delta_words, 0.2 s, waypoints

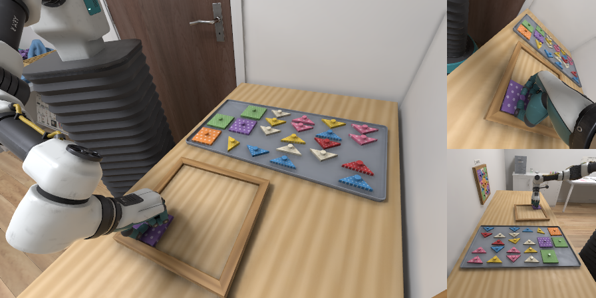R -209 421 249, 0 100 0, 55 0 83, 4, tips 17 32 106, 18 58 107, 7 44 69, -10 41 61, -22 40 56. Base. Camera 440, -7 65 76, 99 11 0

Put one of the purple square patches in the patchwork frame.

R right 0 open 4t500496500i500503500m500500500r500500500l500500500 B500500500
